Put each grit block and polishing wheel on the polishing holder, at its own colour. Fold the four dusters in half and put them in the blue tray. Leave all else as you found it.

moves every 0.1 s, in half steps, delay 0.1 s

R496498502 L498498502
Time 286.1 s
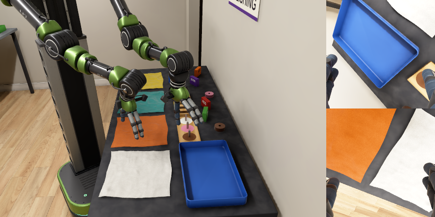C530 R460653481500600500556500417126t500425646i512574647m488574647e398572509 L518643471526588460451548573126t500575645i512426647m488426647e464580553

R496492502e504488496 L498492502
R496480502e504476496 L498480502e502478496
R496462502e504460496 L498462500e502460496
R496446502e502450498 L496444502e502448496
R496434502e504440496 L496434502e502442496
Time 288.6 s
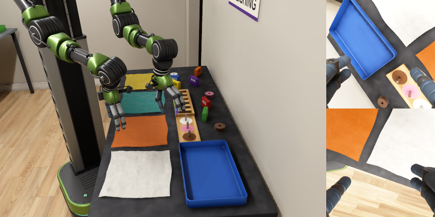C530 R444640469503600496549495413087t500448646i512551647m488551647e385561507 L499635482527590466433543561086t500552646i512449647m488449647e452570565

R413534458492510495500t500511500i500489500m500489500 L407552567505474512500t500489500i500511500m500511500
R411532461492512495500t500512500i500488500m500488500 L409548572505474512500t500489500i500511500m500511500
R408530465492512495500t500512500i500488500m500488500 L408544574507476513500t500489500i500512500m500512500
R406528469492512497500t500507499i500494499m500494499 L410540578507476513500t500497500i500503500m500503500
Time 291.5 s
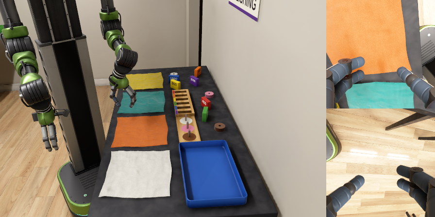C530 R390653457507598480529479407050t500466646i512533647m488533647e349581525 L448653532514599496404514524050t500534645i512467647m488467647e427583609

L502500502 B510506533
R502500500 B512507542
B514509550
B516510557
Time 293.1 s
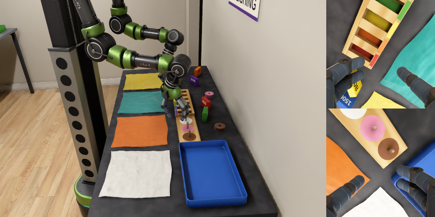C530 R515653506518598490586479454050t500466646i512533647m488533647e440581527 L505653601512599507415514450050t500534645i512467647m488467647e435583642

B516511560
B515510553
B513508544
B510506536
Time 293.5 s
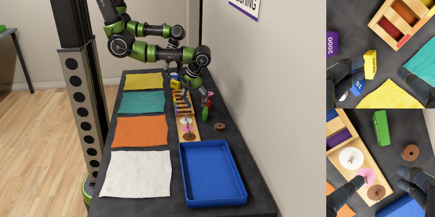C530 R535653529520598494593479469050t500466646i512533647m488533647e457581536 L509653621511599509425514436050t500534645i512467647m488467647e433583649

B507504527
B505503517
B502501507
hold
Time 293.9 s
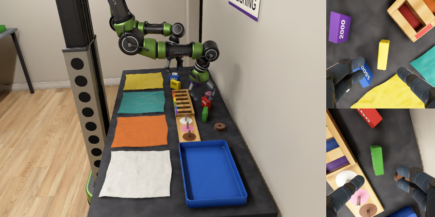C530 R542653540520598495595479476050t500466646i512533647m488533647e462581540 L510653629510599510429514431050t500534645i512467647m488467647e432583651

hold
hold
hold
hold
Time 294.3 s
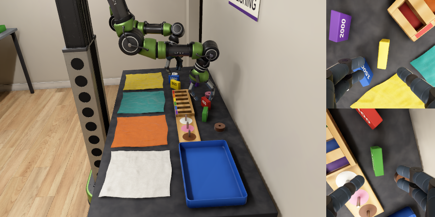C530 R542653539520598495595479476050t500466646i512533647m488533647e462581540 L509653628510599510429514431050t500534645i512467647m488467647e432583651

hold
hold
hold
hold
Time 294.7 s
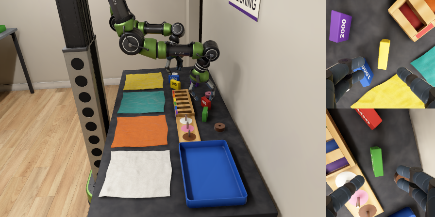C530 R542653539520598495595479476050t500466646i512533647m488533647e462581540 L509653629510599510429514431050t500534645i512467647m488467647e432583651

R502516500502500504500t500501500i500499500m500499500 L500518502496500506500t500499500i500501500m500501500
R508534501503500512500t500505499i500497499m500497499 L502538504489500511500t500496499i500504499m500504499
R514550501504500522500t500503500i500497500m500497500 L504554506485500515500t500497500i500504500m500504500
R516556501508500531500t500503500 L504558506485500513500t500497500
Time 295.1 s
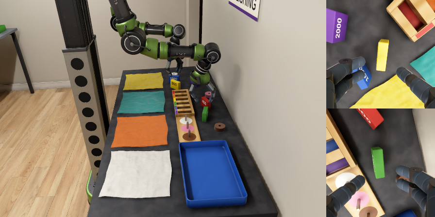C530 R543658540515599497596485476045t500469645i512531646m488531646e468579539 L509658629505600505429508430045t500532645i512470646m488470646e436583650

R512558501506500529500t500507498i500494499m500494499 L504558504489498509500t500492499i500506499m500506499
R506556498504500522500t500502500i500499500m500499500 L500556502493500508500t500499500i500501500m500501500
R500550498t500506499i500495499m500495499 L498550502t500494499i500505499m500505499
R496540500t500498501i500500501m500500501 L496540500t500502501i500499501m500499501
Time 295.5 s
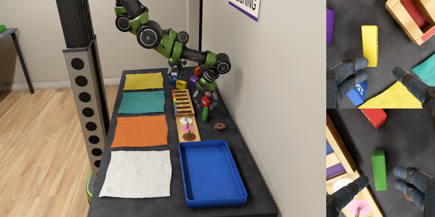C530 R545667540500600500597499475038t500473645i512528646m488528646e484572538 L511667629500600500429500430037t500528645i512474645m488473646e441583650

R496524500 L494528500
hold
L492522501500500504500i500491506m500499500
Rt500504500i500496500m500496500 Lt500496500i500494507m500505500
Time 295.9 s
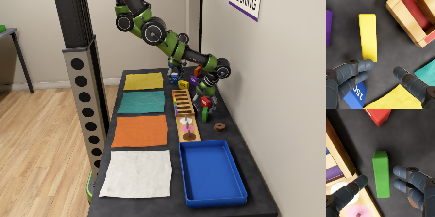C530 R544671539500600500597500475039t500471645i512528647m488528647e488570538 L511668629502600500429502430033t500529646i512485640m488473647e442583650

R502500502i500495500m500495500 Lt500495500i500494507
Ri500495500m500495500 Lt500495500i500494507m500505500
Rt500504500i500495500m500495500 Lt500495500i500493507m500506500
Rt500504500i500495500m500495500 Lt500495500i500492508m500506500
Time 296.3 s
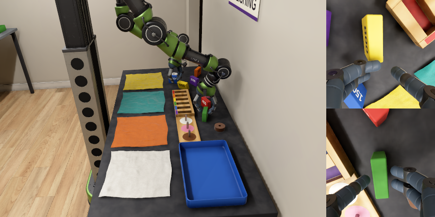C530 R545671539500600500597500475030t500476645i512523647m488523647e488570538 L511669629502600500429501430020t500524646i512494639m488478647e442583650

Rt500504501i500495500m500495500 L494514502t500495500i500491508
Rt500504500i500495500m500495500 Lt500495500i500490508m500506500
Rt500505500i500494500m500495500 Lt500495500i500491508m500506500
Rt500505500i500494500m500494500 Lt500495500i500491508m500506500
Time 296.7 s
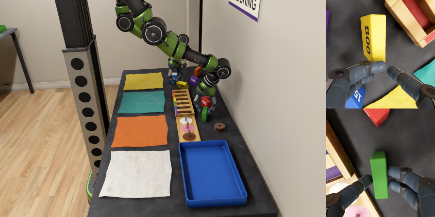C530 R544671539500600500597500475020t500480646i512517647m488517647e488570538 L510669629501600500429501430008t500518646i512500639m488485647e442583650

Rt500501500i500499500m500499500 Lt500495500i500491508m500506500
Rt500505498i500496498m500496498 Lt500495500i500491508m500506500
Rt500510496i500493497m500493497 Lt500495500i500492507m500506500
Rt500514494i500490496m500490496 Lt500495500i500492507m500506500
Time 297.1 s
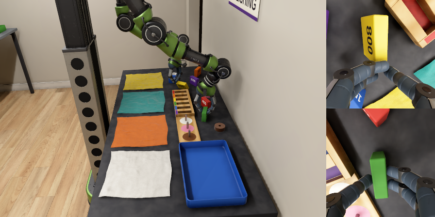C530 R544671540500600500597500475018t500481645i512516647m488516647e488570538 L510669629501600500429500430000t500513646i512504640m488491647e442583650

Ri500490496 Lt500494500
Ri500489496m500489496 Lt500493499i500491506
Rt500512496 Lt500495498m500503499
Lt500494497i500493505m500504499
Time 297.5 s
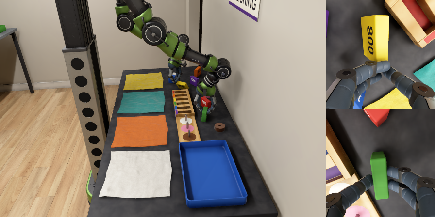C530 R544671539500600500597500475017t500482645i512516647m488516647e488570538 L510669629501600500429500430000t500511647i512505641m488495647e442583650

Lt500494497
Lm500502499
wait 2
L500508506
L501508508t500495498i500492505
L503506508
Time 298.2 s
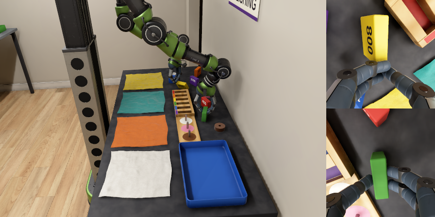C530 R544671539500600500597500475017t500482645i512516647m488516647e488570538 L510669629501600500429500430000t500510646i512506641m488498646e442583650

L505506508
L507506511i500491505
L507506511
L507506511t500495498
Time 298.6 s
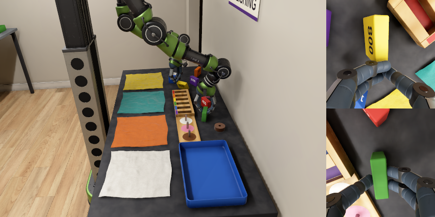C530 R544671539500600500597500475017t500482645i512516647m488516647e488570538 L512669630500600499428500430000t500511646i512506641m488498646e444583650

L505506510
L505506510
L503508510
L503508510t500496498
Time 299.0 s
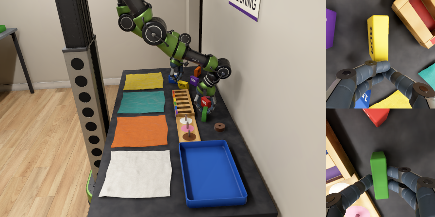C530 R545671540500600500597500475017t500482645i512516647m488516647e488570538 L513669631500600499429500430000t500510646i512505641m488498646e445583650

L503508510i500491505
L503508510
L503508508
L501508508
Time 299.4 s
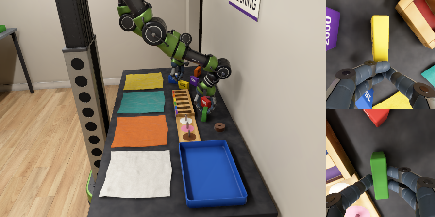C530 R545671540500600500597500475017t500482645i512516647m488516647e487570538 L514669632500600499429500430000t500510646i512505640m488498646e446582650

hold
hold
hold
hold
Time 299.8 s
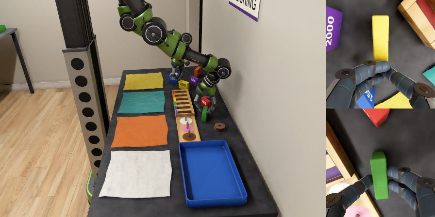C530 R545671540500600500597500475017t500482645i512516647m488516647e487570538 L515668633500600499429500430000t500510646i512504640m488498646e446582650

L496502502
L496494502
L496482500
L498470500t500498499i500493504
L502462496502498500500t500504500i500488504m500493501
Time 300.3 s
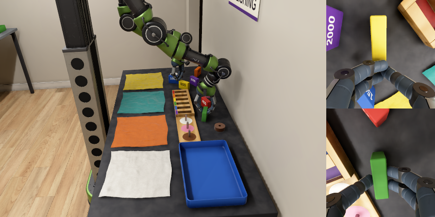C530 R545671540500600500597500475017t500482645i512516647m488516647e487571538 L515667633500600500429500430000t500509645i512499644m488498646e445583650

L507460492504498498500t500516501i500479502m500483501
L511464485504496498500t500523501i500475502m500478501
L519470481504494498500t500520500i500478500m500477500
L524476478504494498500m500484500
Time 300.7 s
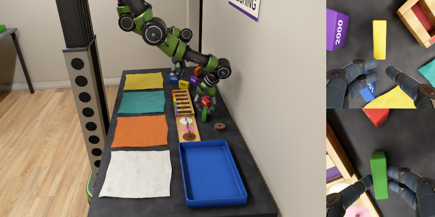C530 R545671540500600500597500475017t500482645i512516647m488516647e487571538 L516661631501600502430502429027t500525646i512478647m488482647e445583650

L526480476504494496500
L524484478502494496500t500501500
L522486480502494496500i500500501
L517490485502494496500
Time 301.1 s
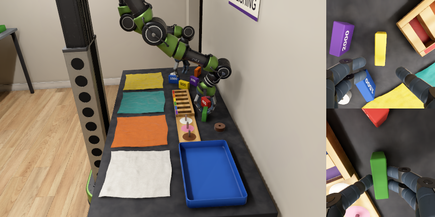C530 R545671540500600500597500475017t500482645i512516647m488516647e487571538 L521658628502600504432504426046t500532645i512469646m488470647e447582649

L511492489i500501500
L507496492
hold
hold
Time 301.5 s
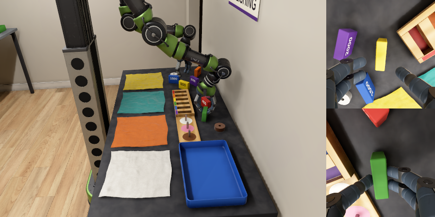C530 R545671540500600500597500475017t500482645i512516647m488516647e487571538 L523657626503600505434506425045t500532645i512470647m488470647e448582648

hold
hold
L500514502496498502500t500498500i500501500m500502500
L500528504494496504500t500494499i500504499m500505499
L502542506492496505500t500498500i500502500m500502500
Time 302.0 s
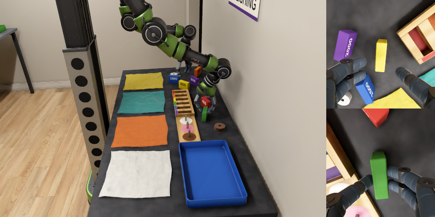C530 R545671540500600500597500475017t500482645i512516647m488516647e487571538 L523658626503600504434505425044t500531645i512470646m488470647e450582648

L502546504494496506500i500500501m500499500
L500548504i500499501m500498501
L498546502496498502500m500499500
L498540502t500501500
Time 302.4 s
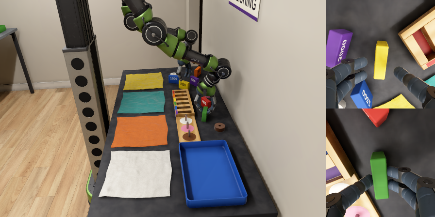C530 R545671540500600500597500475017t500482645i512516647m488516647e487571538 L524666626500600501436500423041t500529645i512471647m488471647e454581648

L496530500
L498518500
hold
hold
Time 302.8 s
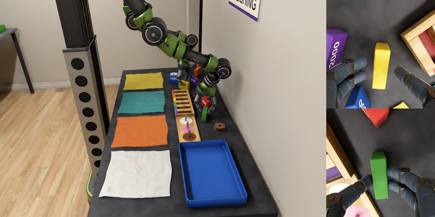C530 R545671540500600500597500475017t500482645i512516647m488516647e487571538 L523671626499600499436499423042t500530645i512471647m488472646e456581648

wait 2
Lt500495500i500506500m500505500
hold
Rt500511496i500488495 Lt500495500
Lt500495500i500506500m500505500
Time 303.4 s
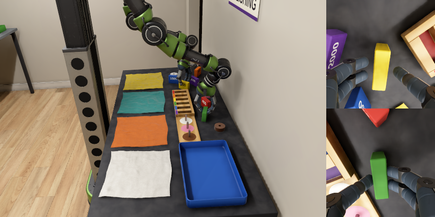C530 R545671540500600500597500475017t500482645i512516647m488516647e487571538 L523671626500600499436499423034t500526645i512475647m488475646e456581648

Lt500495500i500506500m500505500
Lt500495500i500506500
Lt500495500i500506500m500505500
Lt500495500i500506500m500505500
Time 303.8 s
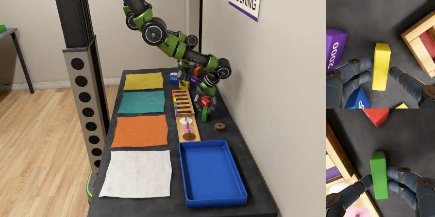C530 R545671540500600500597500475017t500482645i512516646m488516647e487571538 L523671626500600499436499423023t500521645i512481647m488480646e456581648

Lt500495500i500506500m500505500
Lt500501500i500501499m500505500
Lt500495498i500505498m500503499
Lt500490496i500508496m500506497
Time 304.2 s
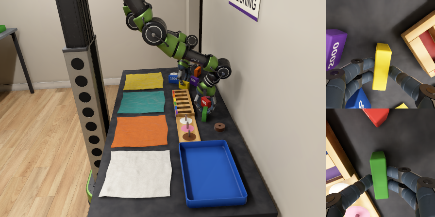C530 R545671540500600500597500475017t500482645i512516646m488516647e487571538 L523671626500600499436499423019t500520646i512484647m488483647e456581648

Lt500485494i500511496m500508496
hold
Lm500509497
Lt500488496i500511496
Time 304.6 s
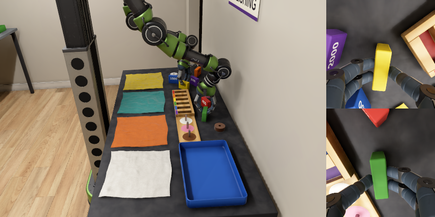C530 R545671540500600500597500475017t500482645i512516646m488516647e487571538 L523671626500600499436499423017t500518645i512484647m488483646e456581648

hold
hold
L498478500500496498500
L498458498502490498500
L495436484502480498500
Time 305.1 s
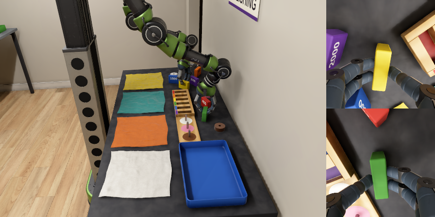C530 R545671540500600500597500475017t500482645i512516646m488516647e487571538 L524668626500600500438500422017t500518645i512484647m488483646e454581648

L492430465500470500500
L488438443500464500500
L487456425500460500500
L486472411500458500500
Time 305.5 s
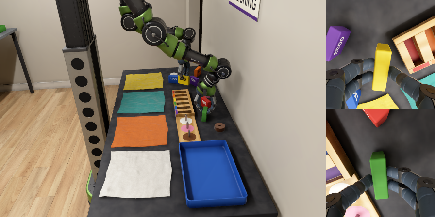C530 R545671540500600500597500475017t500482645i512516646m488516647e487571538 L522659620500600500451501413017t500518645i512484647m488483646e448582648

L485484405498456500500
R498498500 L485490401498456500500
L483494399498456500500
L483498397498456500500
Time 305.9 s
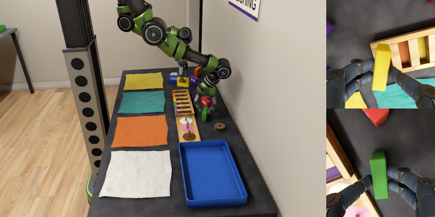C530 R545671540500600500597500475017t500482645i512516646m488516647e487571538 L520656602500600501477501403017t500518645i512484647m488483646e444583647

L483502397498458498500
L487510407498462498500
L490518419498470500500
L494526439498480500500
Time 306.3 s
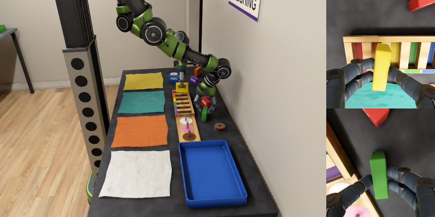C530 R545671539500600500597500475017t500482645i512516646m488516647e487571538 L518658586500600501499501400017t500518645i512484647m488483646e445582645

L497526458498488500500
L498518478
L499510492
hold
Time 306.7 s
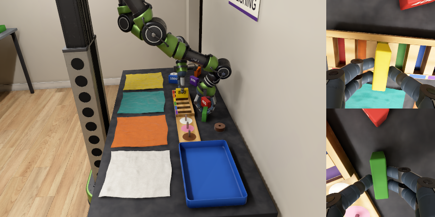C530 R545671539500600500597500475017t500482645i512516646m488516647e487571538 L518661581500600500505500400017t500518645i512484647m488483646e447582643

hold
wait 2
L498502502500498500500
L498506502500496500500
L498510502
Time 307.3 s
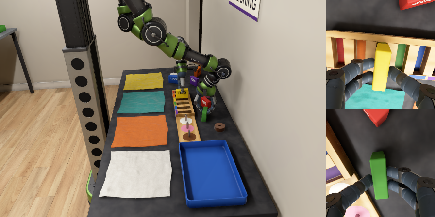C530 R545671539500600500597500475017t500482645i512516646m488516647e487571538 L518662581500600500505500400017t500518645i512484647m488483646e447582643

L498512502
Ri500489496m500488495 L498512500
L498512500
L498512500
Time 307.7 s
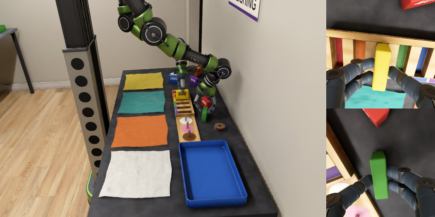C530 R545671539500600500597500475017t500482645i512516646m488516646e487571538 L518664581500600500506500400017t500518645i512484647m488483646e447582643

L498512502
L498512502
L498512502
L498512500
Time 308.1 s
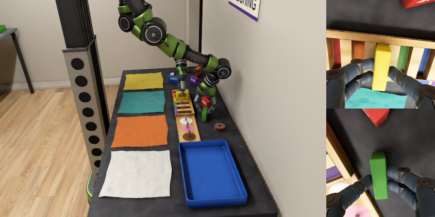C530 R545671539500600500597500475017t500482645i512516646m488516646e487571538 L518666581500600500506500400017t500518645i512484647m488483646e448582642

L498512500
L498512502
L498510502
L498508502
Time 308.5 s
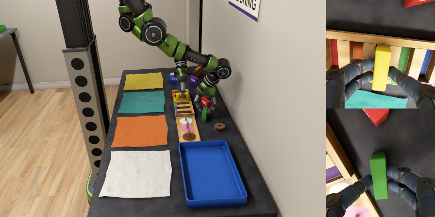C530 R545671539500600500597500475017t500482645i512516646m488516646e487571538 L518668581500600500506500400017t500518645i512484647m488483646e449582642

hold
L498498502
hold
hold
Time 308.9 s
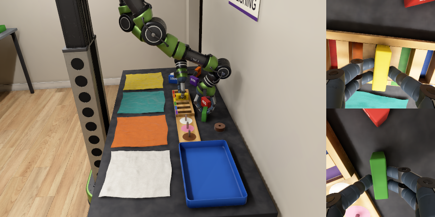C530 R544671540500600500597500475017t500482645i512516646m488516646e487571538 L518668581500600500506500400017t500518645i512484647m488483646e449582642

hold
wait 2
Lt500491497i500508497m500507497
Lt500497499i500503499m500503499
Lt500501500i500499500m500499500
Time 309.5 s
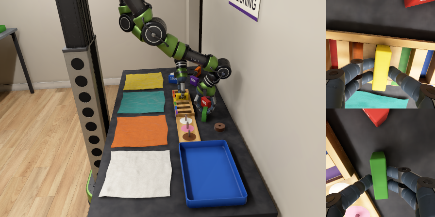C530 R545671539500600500597500475017t500482645i512516646m488516646e487571538 L518668581500600500506500400017t500518645i512484647m488483646e449582642

Lt500502500i500498500m500498500
Lt500503500i500497500m500496500
Lt500504500i500496500m500496500
hold
Lt500502500i500496500
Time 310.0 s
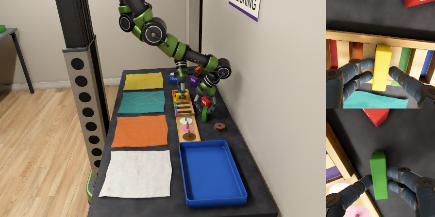C530 R545671539500600500597500475017t500482645i512516646m488516646e487571538 L518668581500600500506500400025t500522645i512480647m488479646e449582642

R498494502 L498496500m500499500
R498480502498504494500 L498484500m500499500
R496462502497508486500 L498468502t500501500
R492446501494512475500 L496448504
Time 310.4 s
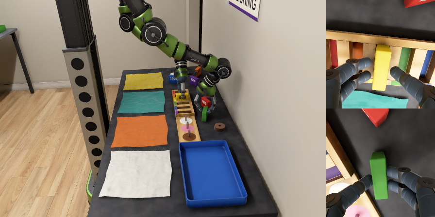C530 R545669540502600499597498474017t500482645i512516646m488516646e483573538 L518667581500600500506500400029t500523645i512477647m488478646e448582642

R490434503490514469500 L495434512t500505500i500496499m500495500
R485432511490522473500 L492436529502502500500t500508500i500492499m500492500
R478434520493532481500 L490448551502506500500i500493500
R474448530497540490500 L489466569500510500500
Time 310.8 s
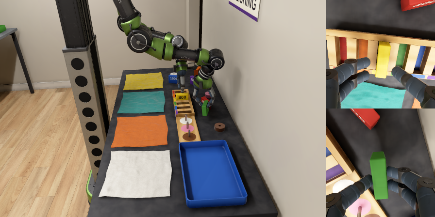C530 R544659540516598493592482466017t500482645i512516646m488515646e466580540 L517657583500600500506500400039t500529645i512473646m488473646e444583645

R471462534498542496500 L488478579500510500500
R469476536502544502500 L488486581500510500500
R467484536504544504500 L486492583502510500500
R467488536508542507500 L486494583500512500500
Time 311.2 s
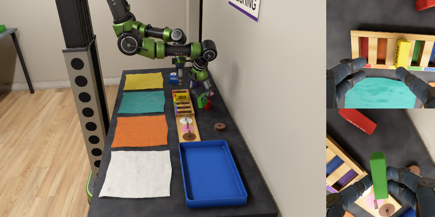C530 R539653546516598488581480444017t500482645i512516646m488515646e458581540 L516654596500600500500500400045t500532645i512470647m488470646e437583649

R467492536509542511500 L486498583500512500500
R469494534513540513500 L486500583500512500500
R470496532517538515500 L486502581502510500500
R470498532517538513500 L486502581502510500500
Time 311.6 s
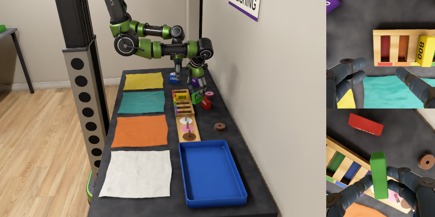C530 R534652551508599491566488426017t500482645i512516646m488515646e456582541 L514653610500600500493500400045t500532645i512470647m488470646e432583651

R470500532517540511500 L486502581502510500500
R467500534514542507500 L486502583502512500500
R465500536510542505500 L484504583500512500500
R461502537504542502500 L484504583500512500500
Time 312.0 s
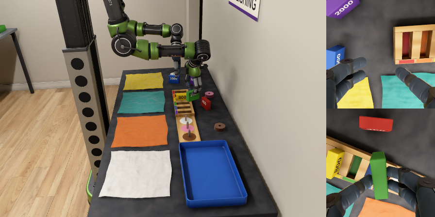C530 R529652557501600499547499412017t500482645i512516646m488515646e451582540 L512654624500600500487500401045t500532645i512470647m488470646e429583651

R463504539502544500500 L486504583500510500500
R461508539500544500500 L486502583502510500500
R463514539500544498500 L486504581502510500500
R467524536500538498500 L487504573502510500500
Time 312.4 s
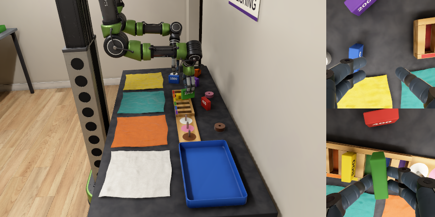C530 R523653564500600500524500403017t500482645i512516646m488515646e441583540 L510655638500600500481500402045t500532645i512470647m488470646e428583650

R472534530500532498500 L489502563502510500500
R478538522502522500500 L490500549
R483538515 L493500538502506500500
R491526507 L494500524
